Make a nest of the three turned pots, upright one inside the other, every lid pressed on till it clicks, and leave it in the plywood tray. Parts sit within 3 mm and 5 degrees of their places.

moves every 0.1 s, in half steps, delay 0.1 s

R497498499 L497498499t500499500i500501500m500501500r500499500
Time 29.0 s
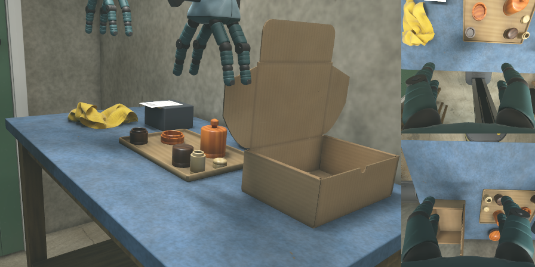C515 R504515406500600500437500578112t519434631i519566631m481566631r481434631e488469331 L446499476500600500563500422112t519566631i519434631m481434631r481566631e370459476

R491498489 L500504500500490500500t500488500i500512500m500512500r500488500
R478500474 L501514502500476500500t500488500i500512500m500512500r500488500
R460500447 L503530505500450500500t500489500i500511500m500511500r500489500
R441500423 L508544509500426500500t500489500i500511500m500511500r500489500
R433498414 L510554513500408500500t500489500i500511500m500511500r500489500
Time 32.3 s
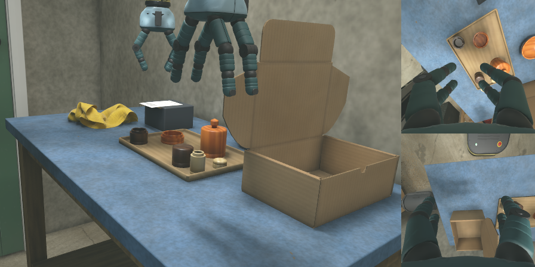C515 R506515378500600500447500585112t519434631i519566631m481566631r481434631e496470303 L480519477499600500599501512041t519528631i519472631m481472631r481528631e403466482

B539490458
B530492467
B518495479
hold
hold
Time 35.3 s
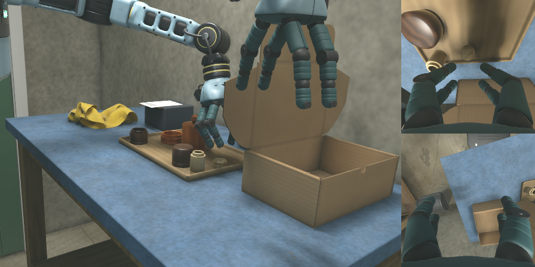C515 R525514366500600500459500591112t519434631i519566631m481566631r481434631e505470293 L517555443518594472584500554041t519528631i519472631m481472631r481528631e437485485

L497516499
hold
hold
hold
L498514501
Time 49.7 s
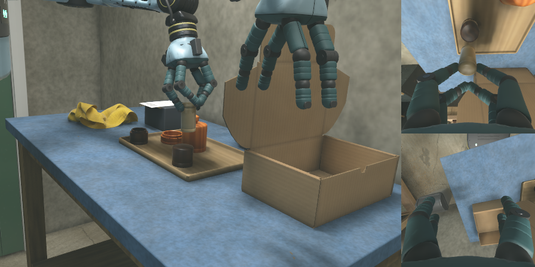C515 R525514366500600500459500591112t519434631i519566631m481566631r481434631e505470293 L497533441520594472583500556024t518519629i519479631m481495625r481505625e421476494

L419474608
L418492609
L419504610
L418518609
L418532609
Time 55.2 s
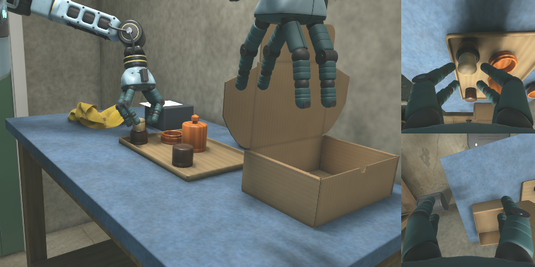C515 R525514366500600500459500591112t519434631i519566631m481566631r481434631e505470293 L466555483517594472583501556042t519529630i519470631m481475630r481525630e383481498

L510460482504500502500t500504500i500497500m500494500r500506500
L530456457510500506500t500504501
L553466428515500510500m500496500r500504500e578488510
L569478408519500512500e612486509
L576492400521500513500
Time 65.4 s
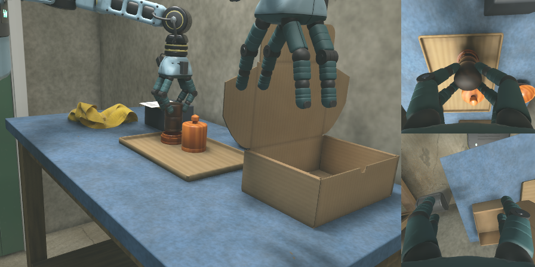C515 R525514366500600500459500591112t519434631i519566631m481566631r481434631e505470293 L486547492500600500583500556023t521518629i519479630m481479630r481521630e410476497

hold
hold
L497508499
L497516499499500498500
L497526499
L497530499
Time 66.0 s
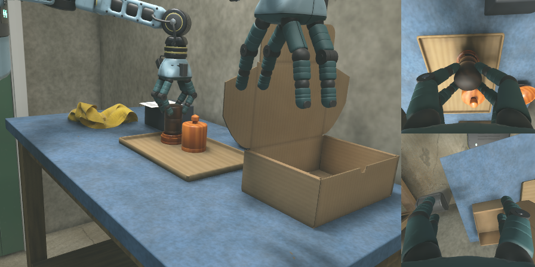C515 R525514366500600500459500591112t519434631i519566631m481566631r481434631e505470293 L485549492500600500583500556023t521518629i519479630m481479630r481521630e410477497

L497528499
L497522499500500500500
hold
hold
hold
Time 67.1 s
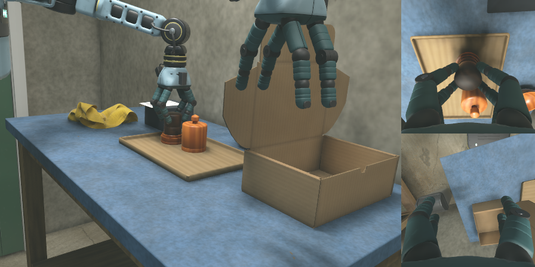C515 R525514366500600500459500591112t519434631i519566631m481566631r481434631e505470293 L485554493500600499583500556029t521521629i519476630m481475630r481524630e411479497

Lt499512501i500490500m500490500r500510500
Lt498509501i500494500m500494500r500507500
Lt499503501i500498501m500498501r500502501
hold
L499496498
L499482498m500501500
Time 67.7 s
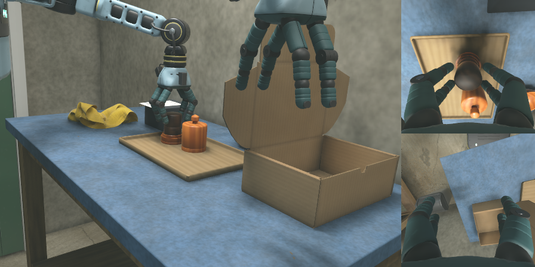C515 R525514366500600500459500591112t519434631i519566631m481566631r481434631e505470293 L485554493500600499583500556049t519533631i519467631m481467631r481533631e411479497

L501464495t499506500i500494500m500494500r500506500
L516444479t499509500i500491500m500492500r500509500
L533434462m500492500
L554438443
L566452431501500502500
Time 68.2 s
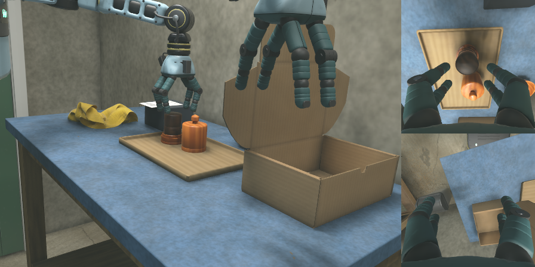C515 R525514366500600500459500591112t519434631i519566631m481566631r481434631e505470293 L489545489501600499583500556065t518541631i519460631m481460631r481540631e412476497

L563472433
L548490447
L527506468
L510514485
L501516495
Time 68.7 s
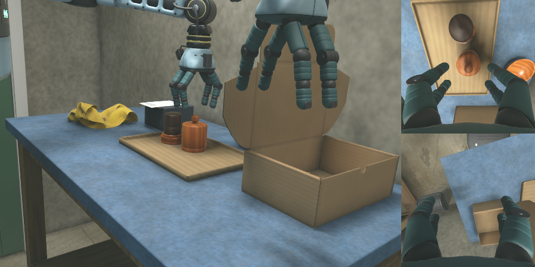C515 R525514366500600500459500591112t519434631i519566631m481566631r481434631e505470293 L500541478499600500583501556066t518542631i519459631m481459631r481541631e425475493

L497512499
L497508499
hold
hold
hold
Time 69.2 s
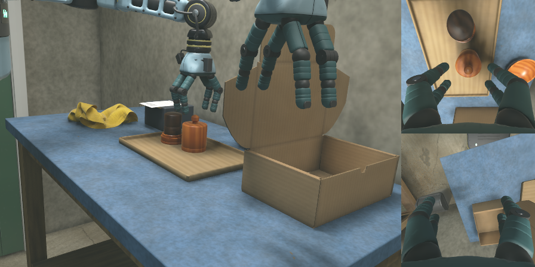C515 R525514366500600500459500591112t519434631i519566631m481566631r481434631e505470293 L500543478500600500583500556066t518542631i519459631m481459631r481541631e425476492

L498516501
L498534501
L498550501e511516496
L500554500e509512495
L497548499e509514495
L497538499t500495500i500505500m500505500r500495500
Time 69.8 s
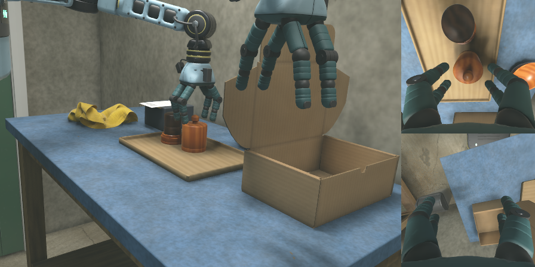C515 R525514366500600500459500591112t519434631i519566631m481566631r481434631e505470293 L500550478500600500583501556066t518542631i519459631m481459631r481541631e426478492

L497524499
L499516498t500495500
L499508498t500495500i500505500m500505500r500495500
Lt500495500i500505500m500505500r500495500
Lt500495500i500505500m500505500r500495500
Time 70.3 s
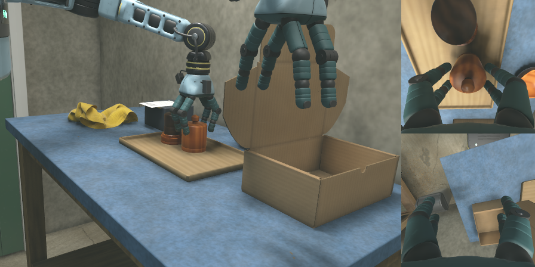C515 R525514366500600500459500591112t519434631i519566631m481566631r481434631e505470293 L500556478500600500583501556055t518536631i519464631m481464631r481536631e427480491

Lt500498500i500500499m500505500r500495500
Lt500494499i500510498m500510498r500490498
Lt500481495i500530491m500529491r500471491
Lt500469489i500545480m500545480r500456480
L497498499t500467487i500548476m500547476r500453476
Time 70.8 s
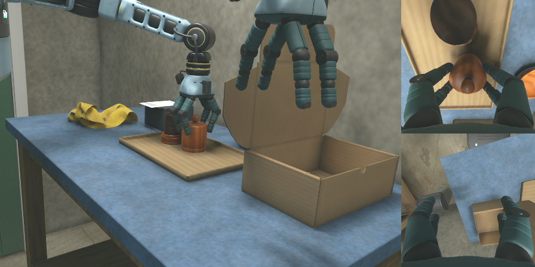C515 R525514366500600500459500591112t519434631i519566631m481566631r481434631e505470293 L500556478500600500583500556048t518532631i519468631m481468631r481532631e427480491

L497488499i500547477r500454477
L497470499t500469488m500547476
L496440500
L495410503
L489386509
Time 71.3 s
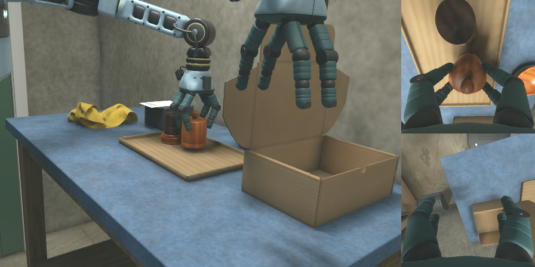C515 R525514366500600500459500591112t519434631i519566631m481566631r481434631e505470293 L500552478500600500583500556045t520530630i519468631m481469631r481530631e426479492

L481376516
L465384532
L446408550
L435446563
L435492563
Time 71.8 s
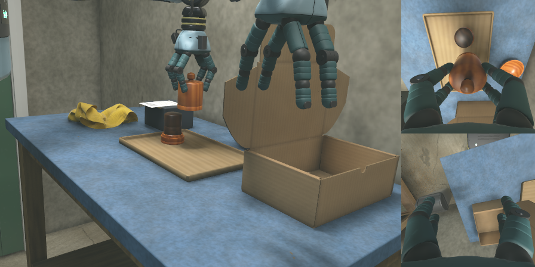C515 R525514366500600500459500591112t519434631i519566631m481566631r481434631e505470293 L495529483500600500583500556045t520530630i519468631m481469631r481530631e419471495

L448524549
L467536531
L485532514
L493524504
L497516499
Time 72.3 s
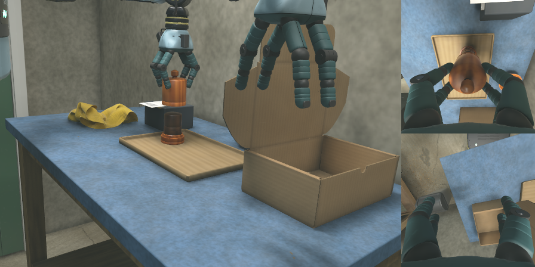C515 R525514366500600500459500591112t519434631i519566631m481566631r481434631e505470293 L485531493500600499583500556045t520530630i519468631m481469631r481530631e409473498

L496508498e502494499
L497504499
Li501547476m501546476r501455477
L499500498
Li501547476m501546476r501455477
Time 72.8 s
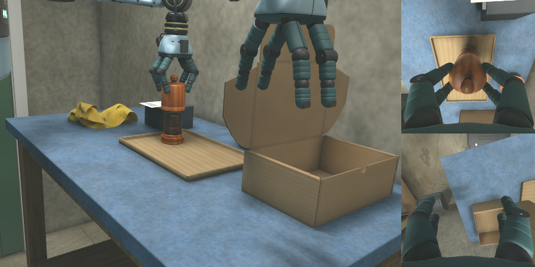C515 R525514366500600500459500591112t519434631i519566631m481566631r481434631e505470293 L485534493500600500583501556045t520530630i519468631m481469631r481530631e409472498

Li501547476m501546476r501455477
Li501547476m501546476r501455477
Li501547476m501546476r501455477
Li501547476m501546476r501455477
L499500498i502547476m502546476r502455477
L499508498i502547476m502546476r502455477
L500520496i502547476m502546476r502455477
L500538496i502547476m502546476r502455477
L498552497t498470488i502547476m502546476r502455477
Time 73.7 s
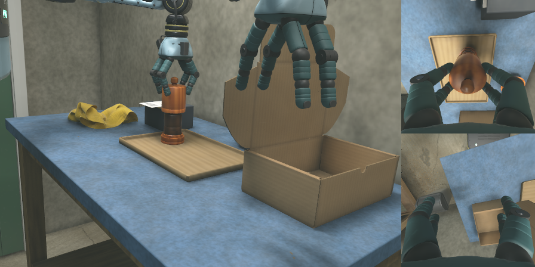C515 R525514366500600500459500591112t519434631i519566631m481566631r481434631e505470293 L485536492500600500583500556045t520530630i519468631m481469631r481530631e409473498

L499562498i502547476m502546476r502455477
L497562499t498470489i502547476m502546476r502455477
L497554499502500499500i502547477m502547476r502455477
L497544499i502547476m502546476r502455477
L499532498i502547476m502546476r502455477
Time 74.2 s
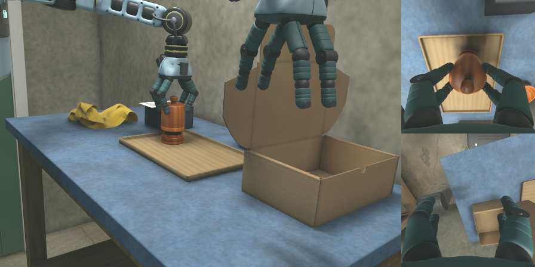C515 R525514366500600500459500591112t519434631i519566631m481566631r481434631e505470293 L485548492500600500583500556045t519530630i519468631m481469631r481530631e411477497

L499528498i502547477m502546476r502455477
L499524498i502547477m502546476r502455477
L497524499i502547476m502546476r502455477
L497522499i502547476m502546476r502455477
hold
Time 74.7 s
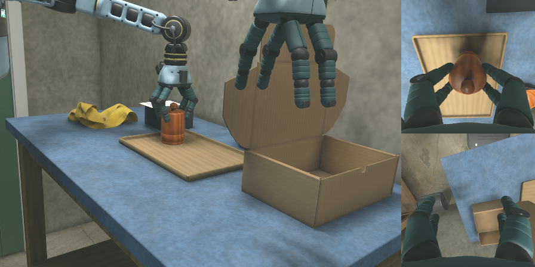C515 R525514365500600500459500591112t519434631i519566631m481566631r481434631e505470293 L485552492500600500583500556045t519530630i519468630m481469631r481530631e412478497

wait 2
L497520499
hold
L497514499
L497504499
L497496499
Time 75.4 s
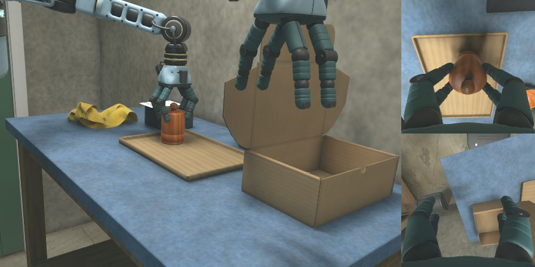C515 R525514366500600500459500591112t519434631i519566631m481566631r481434631e505470293 L486552492500600500583500556045t519530630i519469630m481469630r481530631e412479497

L497490499
L497488499
L497488499
hold
hold
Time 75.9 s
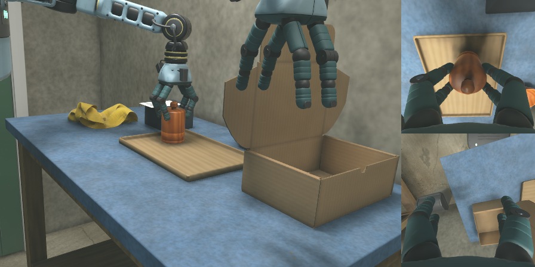C515 R525514366500600500459500591112t519434631i519566631m481566631r481434631e505470293 L486551492500600500583500556045t519530630i519469630m481469631r481530631e411478497

hold
hold
L499502498
L499506498
L499508498
L497508499t500476492i500537485m500537485r500464485
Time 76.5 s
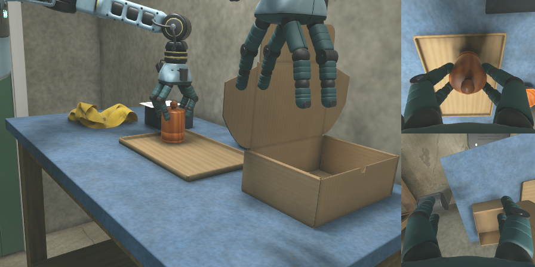C515 R525514366500600500459500591112t519434631i519566631m481566631r481434631e505470293 L486551492500600500583500556045t519530630i519469630m481469631r481530631e411478497

Lt500492498i500514497m500513497r500487497
Lt500501500i500499500m500499500r500501500
Lt499503500i500497500m500497500r500503500
Lt499504500i500495500m500495500r500504500
Lt499509500i500491500m500491500r500509500
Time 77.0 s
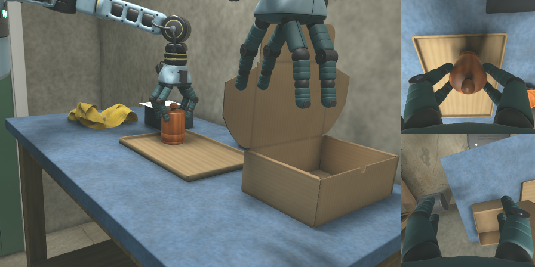C515 R525514366500600500459500591112t519434631i519566631m481566631r481434631e505470293 L485552492500600500583500556050t520533630i519466630m481467631r481533631e411479497

Lt499510501i500492500m500491500r500510500
Lt500506501i500496501m500495501r500506501
Lt500501501
hold
L499496498r500499500
L499482498
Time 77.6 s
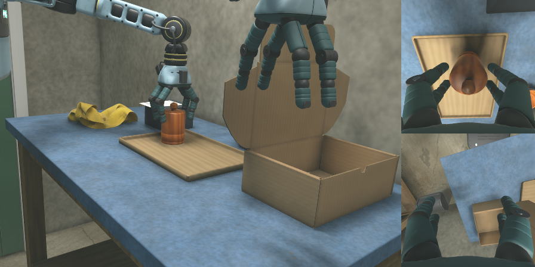C515 R525514366500600500459500591112t519434631i519566631m481566631r481434631e505470293 L485553492500600500583500556067t519542631i519459631m481458631r481542631e411479497

L499462498
L499434498
L497410495
L485398479
L472400461e476466502
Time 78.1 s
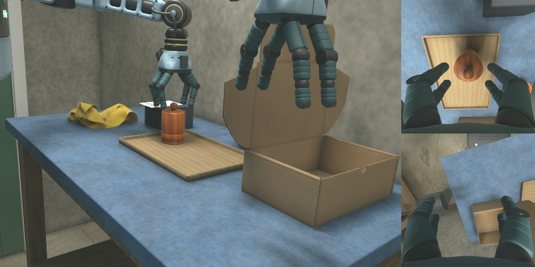C515 R525514366500600500459500591112t519434631i519566631m481566631r481434631e505470293 L485541492500600500583500556067t519541631i519459631m481458631r481541631e410476498

L458418441
L453438432
L456458437
L466470450
L480482470
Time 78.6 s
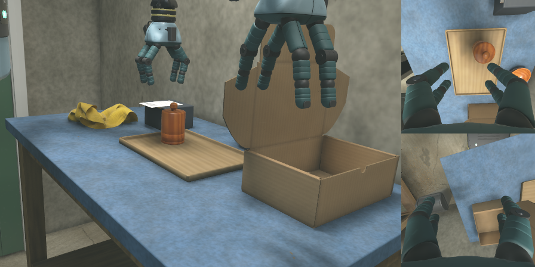C515 R525514366500600500459500591112t519434631i519566631m481566631r481434631e505470293 L478526480501600501583499556067t519541631i519459631m481458631r481541631e403471498

L488492484
hold
hold
hold
hold
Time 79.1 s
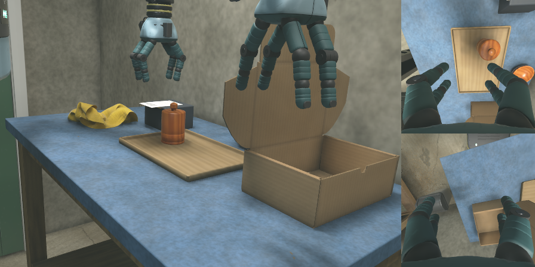C515 R525514366500600500459500591112t519434631i519566631m481566631r481434631e505470293 L476525478500600500583500556067t519541631i519459631m481458631r481541631e402471498

hold
hold
hold
hold
hold
